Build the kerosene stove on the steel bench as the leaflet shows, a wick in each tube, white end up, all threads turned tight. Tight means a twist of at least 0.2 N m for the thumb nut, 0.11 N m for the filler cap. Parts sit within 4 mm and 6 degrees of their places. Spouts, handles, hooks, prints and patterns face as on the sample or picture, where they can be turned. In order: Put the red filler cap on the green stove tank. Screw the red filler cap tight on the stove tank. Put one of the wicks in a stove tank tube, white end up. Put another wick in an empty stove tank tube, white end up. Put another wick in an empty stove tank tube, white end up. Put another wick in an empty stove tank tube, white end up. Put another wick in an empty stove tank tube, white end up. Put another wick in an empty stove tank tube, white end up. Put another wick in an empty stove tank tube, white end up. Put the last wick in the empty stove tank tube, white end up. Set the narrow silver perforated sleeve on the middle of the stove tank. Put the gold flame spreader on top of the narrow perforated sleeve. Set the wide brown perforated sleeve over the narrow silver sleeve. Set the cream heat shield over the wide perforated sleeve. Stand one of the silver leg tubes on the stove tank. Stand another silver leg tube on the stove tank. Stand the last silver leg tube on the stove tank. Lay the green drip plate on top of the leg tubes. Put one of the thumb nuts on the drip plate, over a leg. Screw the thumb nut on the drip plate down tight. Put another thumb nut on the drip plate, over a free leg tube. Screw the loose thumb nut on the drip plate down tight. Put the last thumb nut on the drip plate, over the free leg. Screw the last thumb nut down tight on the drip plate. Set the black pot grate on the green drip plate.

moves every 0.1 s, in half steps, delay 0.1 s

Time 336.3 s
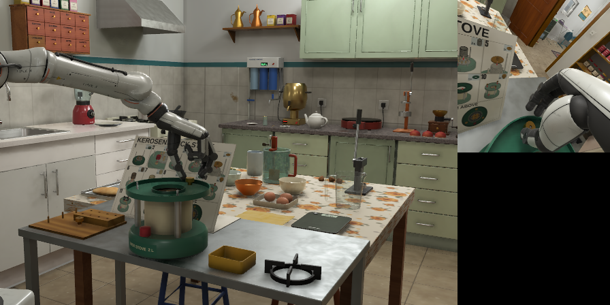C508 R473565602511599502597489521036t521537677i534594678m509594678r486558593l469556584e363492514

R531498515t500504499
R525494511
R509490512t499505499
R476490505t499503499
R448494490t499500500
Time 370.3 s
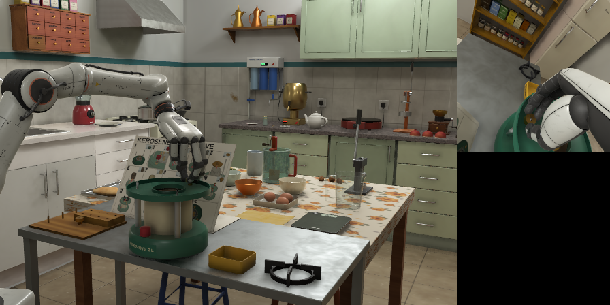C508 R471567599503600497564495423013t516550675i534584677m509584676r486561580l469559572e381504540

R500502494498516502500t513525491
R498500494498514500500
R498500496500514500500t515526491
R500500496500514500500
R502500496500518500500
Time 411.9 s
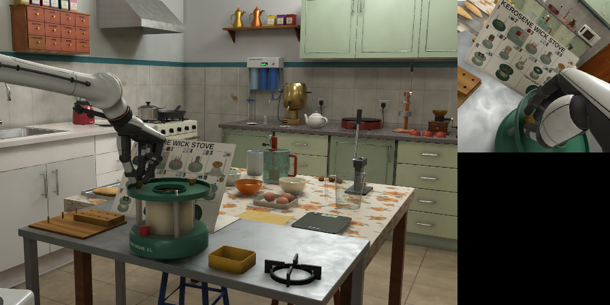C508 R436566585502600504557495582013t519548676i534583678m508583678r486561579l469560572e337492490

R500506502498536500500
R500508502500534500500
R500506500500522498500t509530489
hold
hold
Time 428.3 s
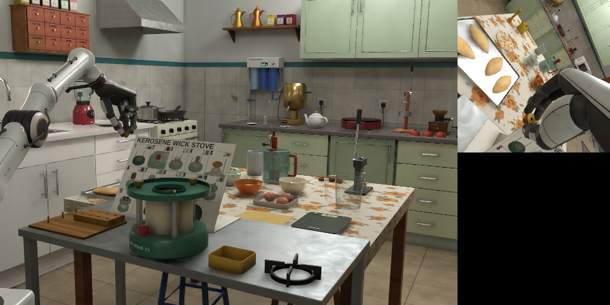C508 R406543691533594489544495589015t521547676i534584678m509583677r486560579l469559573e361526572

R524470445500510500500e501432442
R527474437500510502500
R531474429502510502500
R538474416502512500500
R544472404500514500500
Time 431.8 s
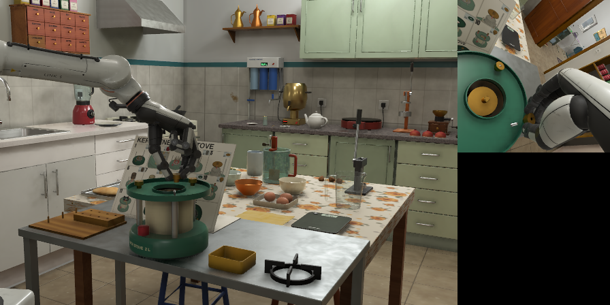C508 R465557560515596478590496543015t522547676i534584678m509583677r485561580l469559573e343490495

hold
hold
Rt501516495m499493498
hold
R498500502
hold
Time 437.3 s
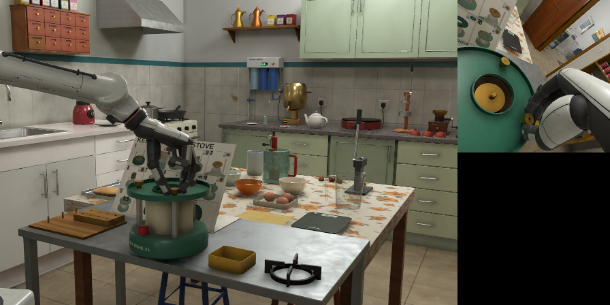C508 R465566559514599491590491543021t522543677i534586678m509585678r485561580l469559573e339491494

R520490489524498507500t499499499i500506500m500506500r500499501l500499501
R502500508t496497499i500507500m500509500r500500505l500499502
R487506523502500500500t499495500r500498505l501497507
R481502531t501496500m500503500r500498509l501499505
R490500534t504497500r500498507l501499503
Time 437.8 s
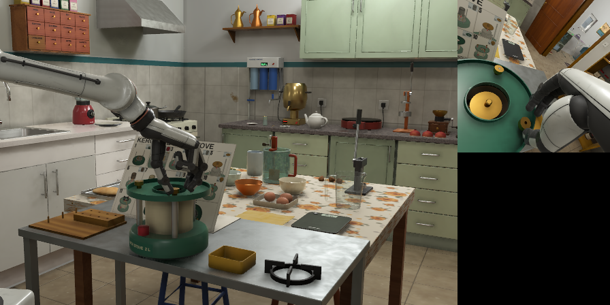C508 R466565561509599504590490543037t517535676i533594678m509595678r486558586l469556578e339491496

R502498536t505500500r500499507l501500502
R517500531t504502500r500500503l501500502
R527500523t502504500r500500503l501500502
R523496517t500505500l500500502
R509488518t499505500l500500502
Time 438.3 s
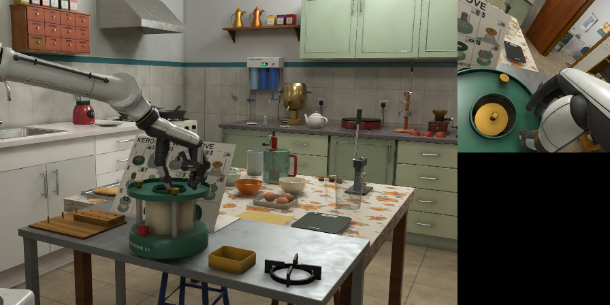C508 R470565568509600504590490542038t524535677i533594678m509594678r486557594l469556581e346490498

R482488507t498505500l500500502
R453496488t498502500l501500502
R454500462
R477498443l501499501
R512500443
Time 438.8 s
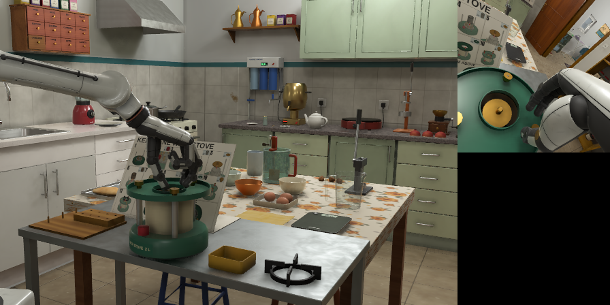C508 R463564562510599505590489543034t521539677i533594678m509594678r486557594l470556584e337491494

R538500458
R535506484
R508510508
R487506523
R479502529t502500500
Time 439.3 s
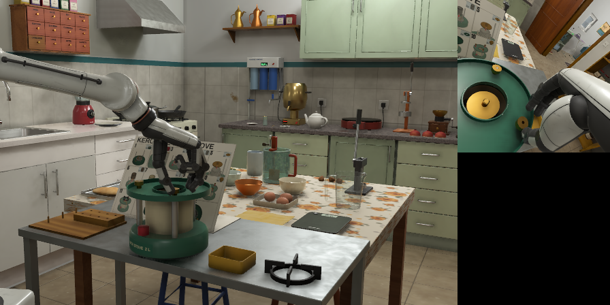C508 R467565559509599504590490543034t518538677i533594678m509594678r486557594l470555584e339491496

R488502535t504500500
R502500538t505502500
R517500533t505504500
R527498525t503506499
R523496519t501507499
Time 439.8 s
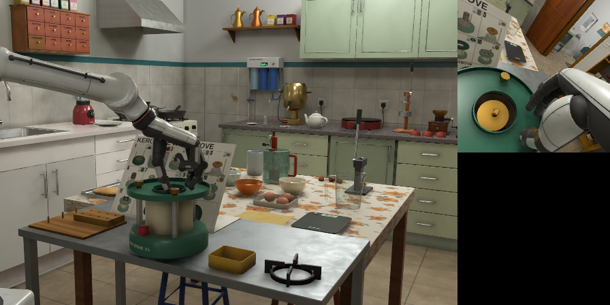C508 R469565567509600504590490542038t524535678i533594678m509594678r486557594l470555584e344490497

R511490520t499507499
R482490507t498504499
R456494490t498500500
R456498464t498498500
R475498441
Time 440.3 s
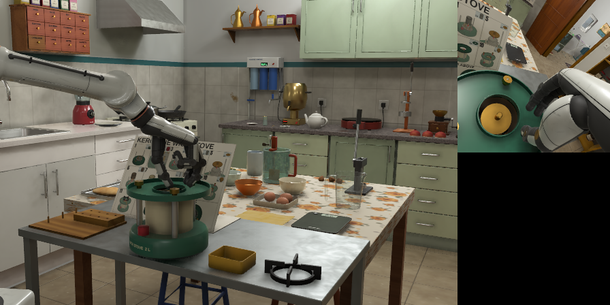C508 R464564566510599504590489543032t522541676i533594678m509594678r486557594l470555584e339491495

R510500444t499498500
R538500458
R535506484
R508510508
R487506523
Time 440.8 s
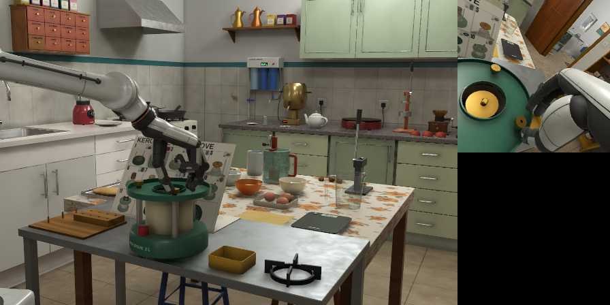C508 R468565558509599505590490543034t520538676i533594678m509594678r486557594l470555584e339491496

R481502529
R488502537t504501501
R502500538
R517500531t504505500
R527498523t503507499
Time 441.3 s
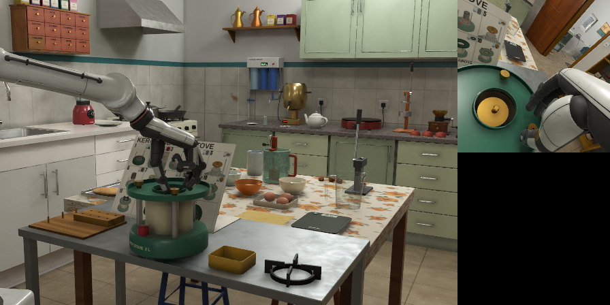C508 R467565566509599504590490543039t522534678i533594678m509594678r486557594l470555584e342490497

R523494519t501508498
R511490520t499507498
R484490509t498504499
R456496490t498499500
R454498462t498497501
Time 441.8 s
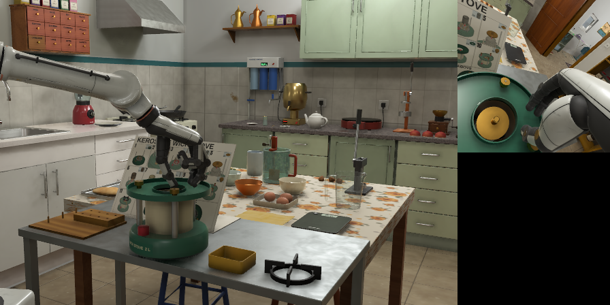C508 R466564568509599504590490543031t523542676i533594678m509594678r486557594l470555584e342490496

R475498441
R511500441
R540500460
R535504484
R508510508
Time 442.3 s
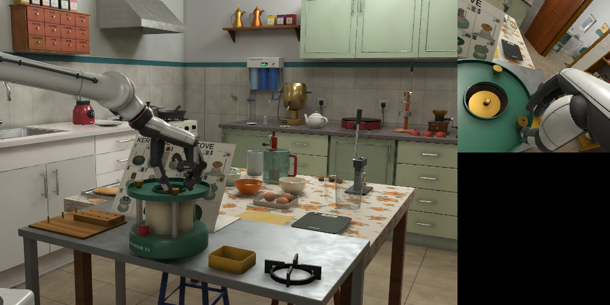C508 R468564557510599505590489543034t521539677i533594678m509594678r486557594l470555584e338491496

R487508523
R479504529
R488502535t504501500
R502500538t505503500
R517498533t505504499
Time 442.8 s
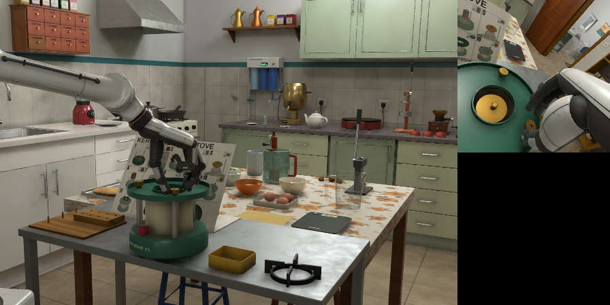C508 R466565563509599504590490543038t519535677i533594678m509594678r486557594l470555584e340491495

R527498525t503506499
R525494519t501507498
R511490518t499506499
R484490507t498503499
R457496488t498499501
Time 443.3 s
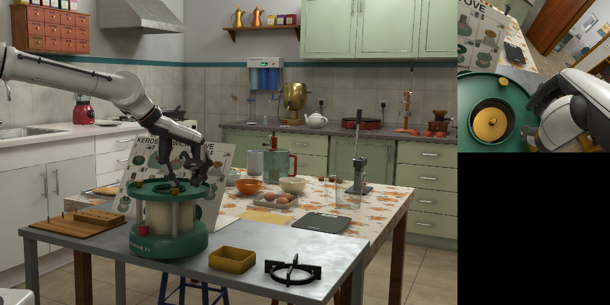C508 R469564569509600504590490543031t523541676i533594678m509594678r486557594l470555584e345490498

R460500462500500504500t498497501
R483502443499500512500
R500502454499500514500t499499500
hold
R500500498
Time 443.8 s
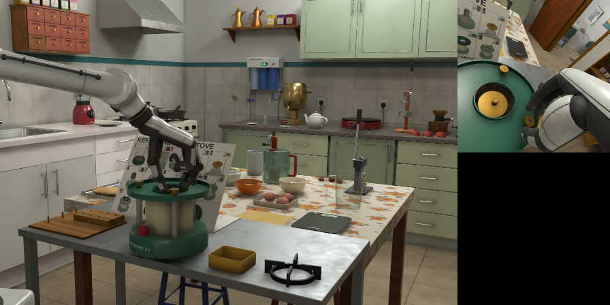C508 R464565560503600504590496543034t521539677i533594678m509594678r486557594l470555584e340491496

hold
hold
R514498489502500494500
R531496477501500488500
R525498485501500488500
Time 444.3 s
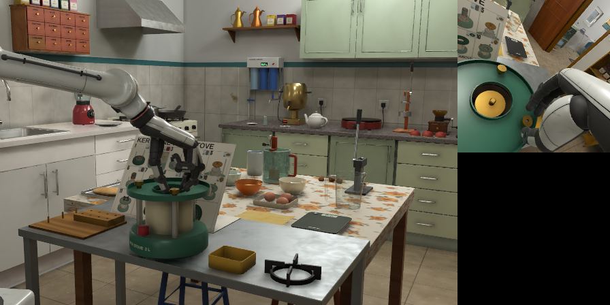C508 R467564557507600504590492543034t521539677i533594678m509594678r486557594l470555584e340491496

R504506506
R487508523
R481504529
R488502535t504501500
R500502538
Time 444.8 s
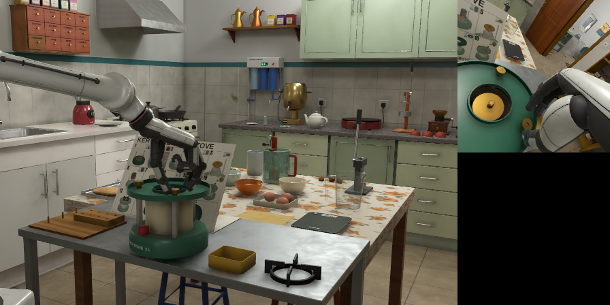C508 R466565562509599504590489543038t518535677i533594678m509594678r486557594l470555584e339491495

R515500533t505505499
R527498523
R525494519t501508499
R513490519t499507499
R484490507t498505499
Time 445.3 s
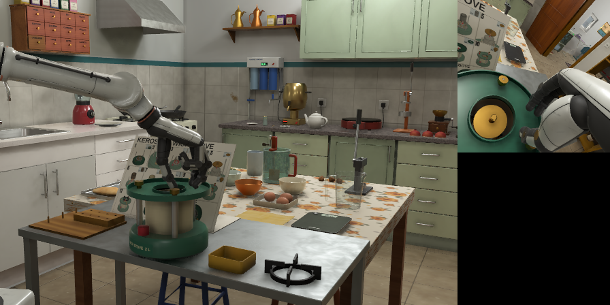C508 R470565568509599504590490542033t524540677i533594678m509594678r486557594l470555584e345490498

R453496488t498499500
R454498464t498497501
R475498443
R510500444t499498500
R540500458
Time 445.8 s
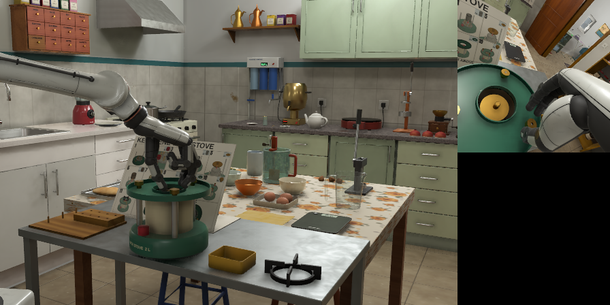C508 R464564559510599505590489542034t522539677i533594678m509594678r486557594l470555584e336491494

R535506484
R508510508
R487506523
R481502529
R488502535t503501500
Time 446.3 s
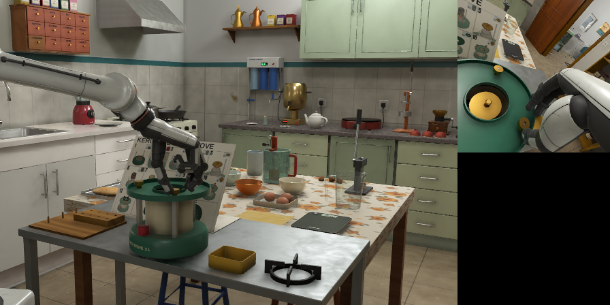C508 R466565560509599505590490543036t518536677i533594678m509594678r486557594l470555584e339491496

R502500538t504503500
R517500531t505504500
R527498523t503507500
R523494519t501508499
R511490520t498508499
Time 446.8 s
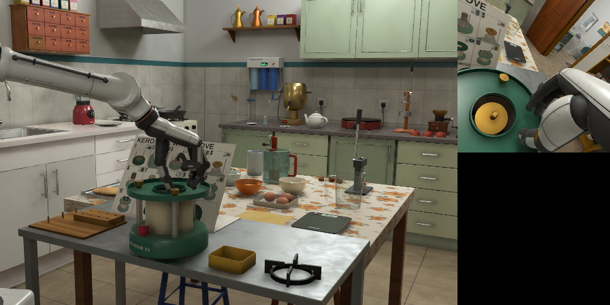C508 R470565568509600504590490542035t525538677i533594678m509594678r486557594l470555584e345490498

R484490507t497505499
R455496488t498499500
R454498464t499497500
R475498443
R512500443
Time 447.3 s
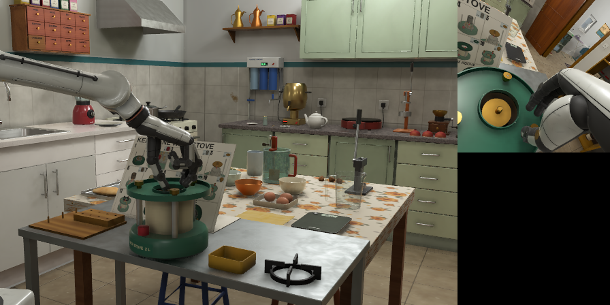C508 R463564562510599505590489542033t522539677i533594678m509594678r486557594l470555584e337491494

R540500456
R535504484
R508510508
R487508525
R481502529
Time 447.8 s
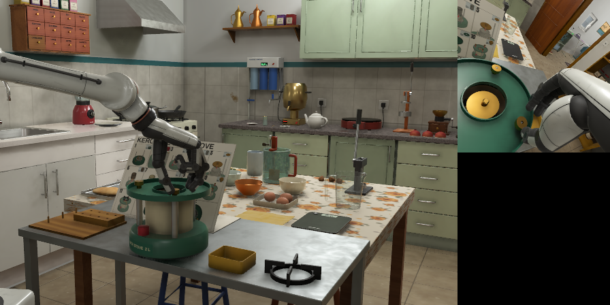C508 R467565559509599505590490543034t519538677i533594678m509594678r486557594l470555584e339491496

R488502535
R502500538t504502500
R517500533t504504500
R527498523t503506499
R523494519t501508499
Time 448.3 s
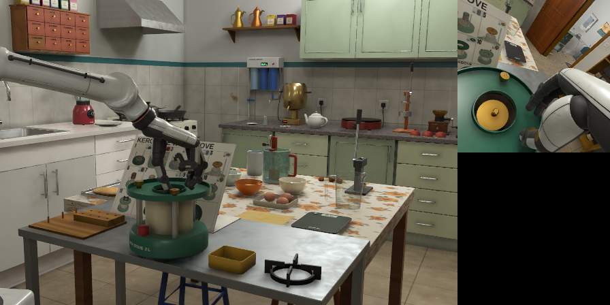C508 R468565567509600504590490543039t524534678i533594678m509594678r486557594l470555584e344490497

R513490519t498508499
R484490507t497506499
R455496488t498500500
R454498464t499497500
R475498443
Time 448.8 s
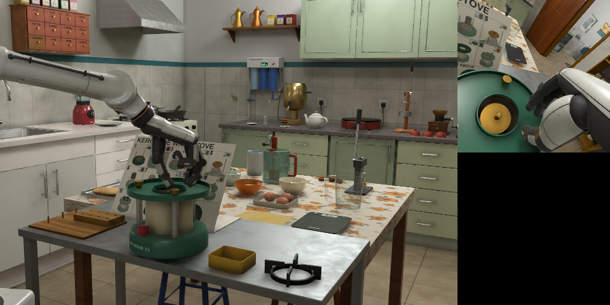C508 R464564566510599505590489543032t522541677i533594678m509594678r486557594l470555584e339491495

R510500444
R540500456
R535504482
R508510508
R487508525
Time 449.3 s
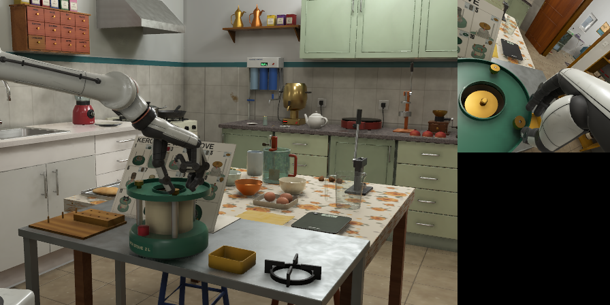C508 R468565558509599505590490543034t521539677i533594678m509594678r486557594l470555584e339491496

R481502529
R488500535
R502502538t504502500
R517500533t504504500
R527500523t503506500
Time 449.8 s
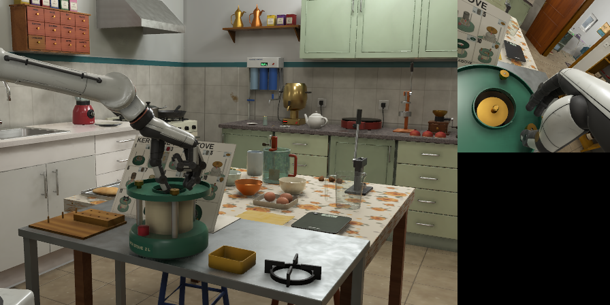C508 R466565565509599504590490543039t521534677i533594678m509594678r486557594l470555584e341491496

R525496519t501508499
R511490520t498508499
R484488507t497505499
R457494486t498500500
R460500462500500504500t499497500
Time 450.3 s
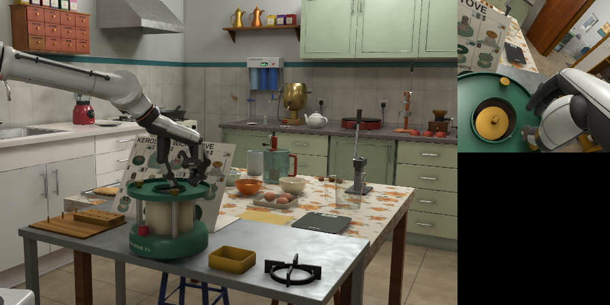C508 R466564568509599504590490542031t522542677i533594678m509594678r486557594l470555584e342491496

R484504445499500512500
R500504456499500514500
R503502480
hold
R500498500
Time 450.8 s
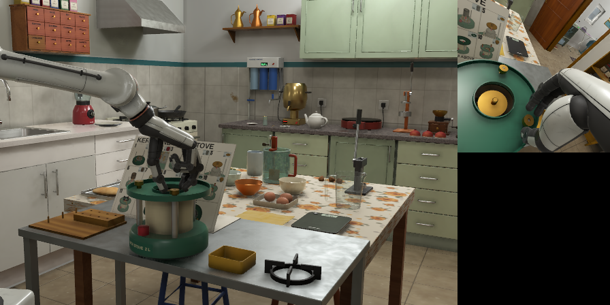C508 R464565559502600504590496542034t521539677i533594678m509594678r486557594l470555584e340491496

R500498500
R514498491500500494500
R531496479501500486500
R525498487501500488500
R502504506
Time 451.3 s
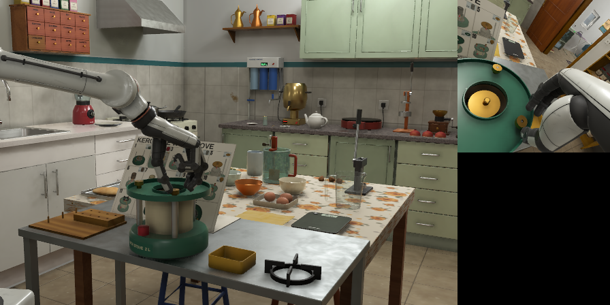C508 R469564557509600505590490543034t521539677i533594678m509594678r486557594l470555584e339491497

R487508523
R481504529
R488502535
R500502536t504502500
R517502531
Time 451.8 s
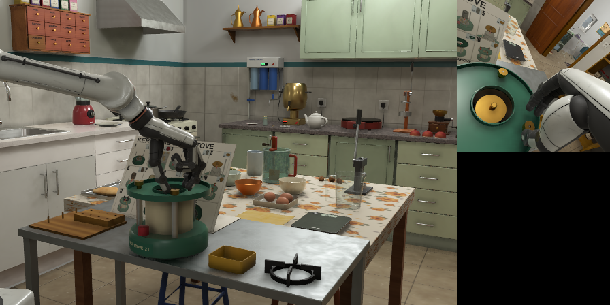C508 R466565564509599504590490542039t520534677i533594678m509594678r486557594l470555584e341491496

R529500525t503506499
R525496521t501508499
R511490520t498509499
R482490507
R455496488t498499500
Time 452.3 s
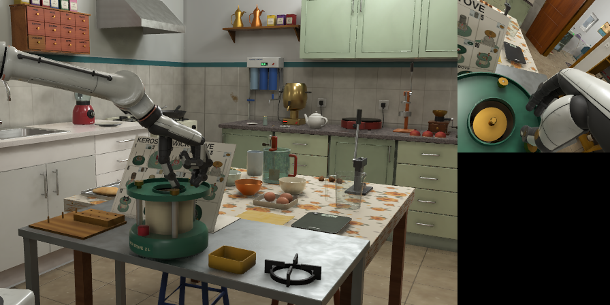C508 R470564569509600504590490542031t523542676i533594678m509594678r486557594l470555584e346490498

R456498462t499497500
R475498443t499497500
R510500444
R540500458
R537506484
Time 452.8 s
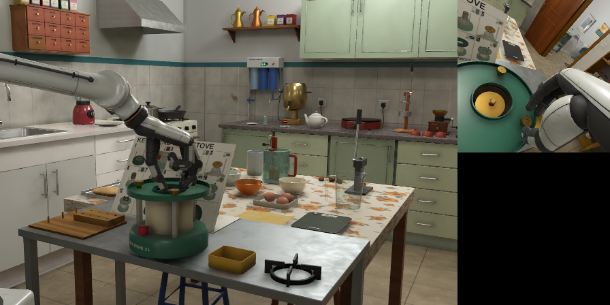C508 R467564557510599505590489542034t521539676i533594678m509594678r486557594l470555584e338491496

R508510508
R485508523
R479502529
R488500535
R502500538t504501500
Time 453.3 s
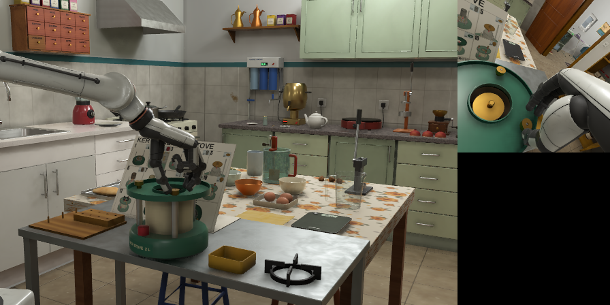C508 R466565562509599504590490543037t518536677i533594678m509594678r486557594l470555584e339491495

R517500531t505503500
R527500523t504506500
R525496519t501508499
R513492519t498508499
R484490507t497505499
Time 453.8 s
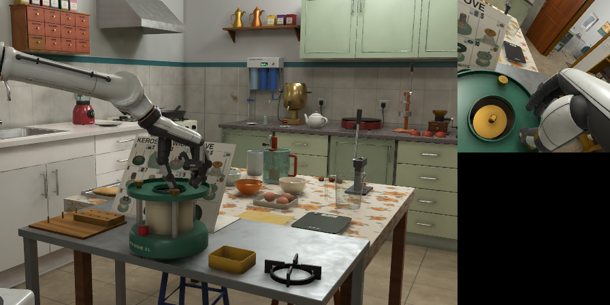C508 R470564569509600504590490542032t523540677i533594678m509594678r486557594l470555584e346490498

R453494488t498499500
R454498464
R477500443t499497500
R512500443
R538500460
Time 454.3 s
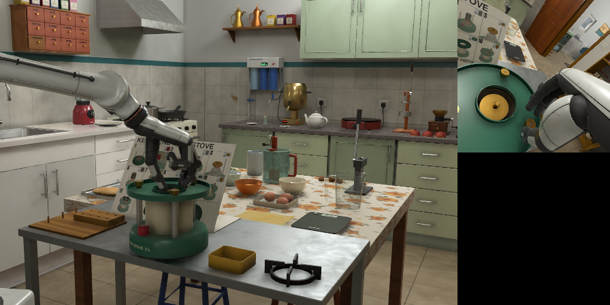C508 R464564559510599505590489542034t521539677i533594678m509594678r486557594l470555584e336491494

R535504484
R508510508
R487506523
R481502529
R488500535
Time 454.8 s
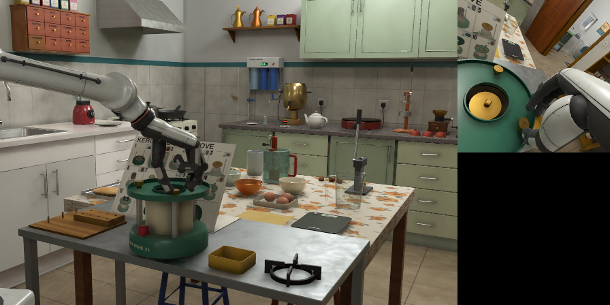C508 R467565560509599505590490543035t518538676i533594678m509594678r486557594l470555584e339491496

R502502536t504502500
R515502531t505504500
R527500525
R525496521t501508499
R513490519t499508499
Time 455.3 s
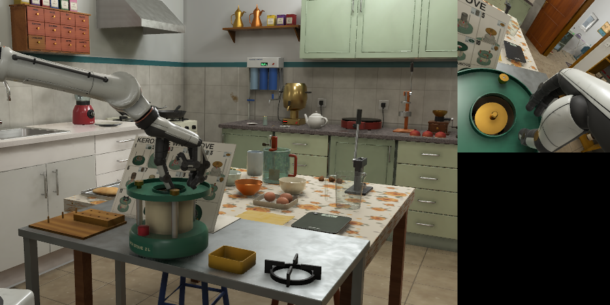C508 R469565567509600504590490542037t525536677i533594678m509594678r486557594l470555584e344490497

R484490505t498505499
R457496486t498499500
R460500462500500504500t498497500
R484502445499500512500
R500502456499498512500
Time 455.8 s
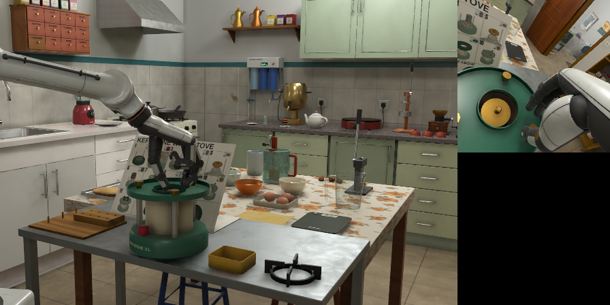C508 R464564562506600504590493542034t522539676i533594678m509594678r486557594l470555584e339491495

R503502480
hold
hold
R517496487500502494500
R533496479501502488500
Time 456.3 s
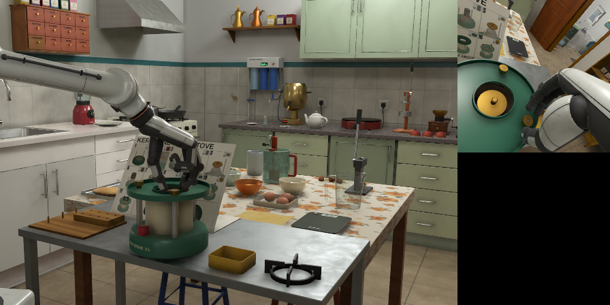C508 R465564558505600504590494543034t521539676i533594678m509594678r486557594l470555584e340491496

R520502491502500490500
R497508512
R483506527
R483502529
R492502534
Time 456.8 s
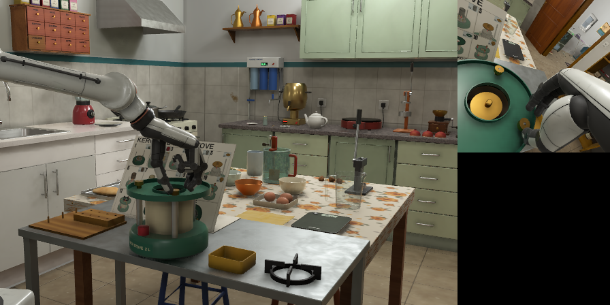C508 R466565561509599504590490543036t518537676i533594678m509594678r486557594l470555584e339491496

R504502536t504502501
R519502531t505504500
R527502523
R521496521t502509499
R505490518t499510498
